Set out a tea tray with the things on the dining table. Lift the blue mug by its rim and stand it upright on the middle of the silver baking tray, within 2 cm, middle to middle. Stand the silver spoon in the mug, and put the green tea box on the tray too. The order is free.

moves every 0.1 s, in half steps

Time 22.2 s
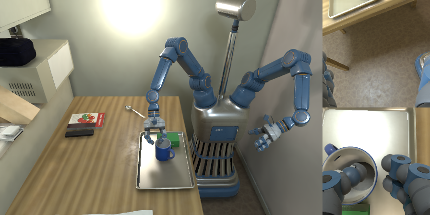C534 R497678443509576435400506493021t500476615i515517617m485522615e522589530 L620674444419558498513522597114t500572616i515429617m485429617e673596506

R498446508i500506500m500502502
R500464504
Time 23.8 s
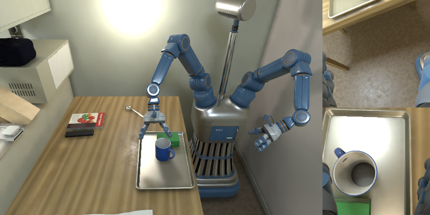C534 R497672444509576436400506493115t500429616i515569618m485570618e525586533 L620674444419558498513522597114t500572616i515429617m485429617e673595506

R496500516503494502500t500510500i500490500m500489500
R492502534506490506500t500511500i500489500
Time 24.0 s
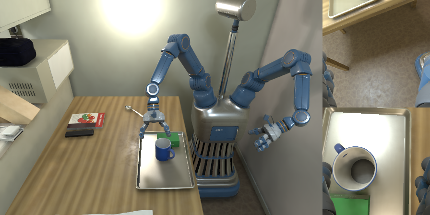C534 R496672445510577437401506491111t500432617i515565618m485565618e525586534 L620674444419558498513522597114t500572616i515429617m485429617e673595506

R484506556511484509500t500511499i500490499m500491499
R481508574516480509500t500510499i500490499m500491499
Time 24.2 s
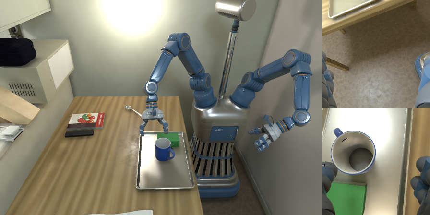C534 R494673453511580442401502484095t500441616i515557618m485558618e525585536 L620674444419558498513522597114t500572616i515429617m485429617e673596506

R476510586517478510500t500510499i500490499m500490499
R474510589516476512500t500511499i500489499m500489500
